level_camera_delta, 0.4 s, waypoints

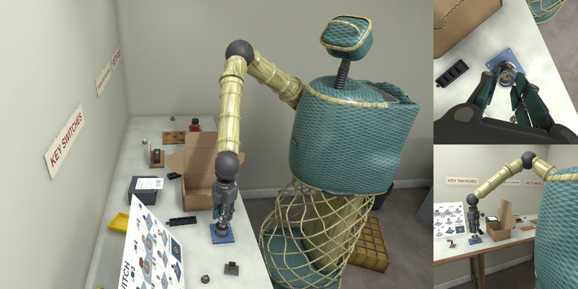R 63 751 767, 0 100 0, 75 0 -66, 32. Base. Camera 850, 3 50 86, 100 -5 0

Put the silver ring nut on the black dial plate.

R502514499500499500492 B500500500
